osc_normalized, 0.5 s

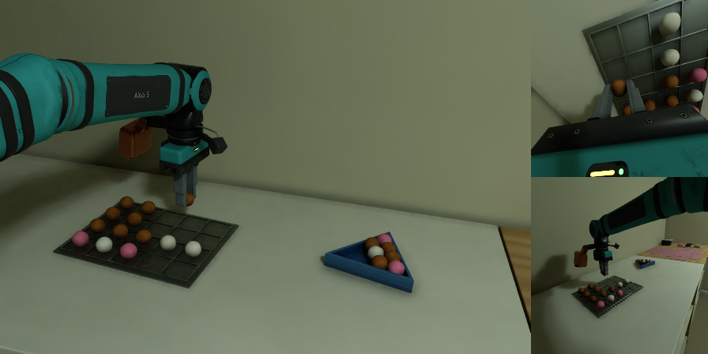R 870 204 68, 0 0 -100, -98 -19 0, 26. Camera 166 -444 558, 76 50 -42, 56 -82 5

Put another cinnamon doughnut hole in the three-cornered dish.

[0.149, -0.705, 0.031, 0.012, 0.001, 0.206, 0.54]
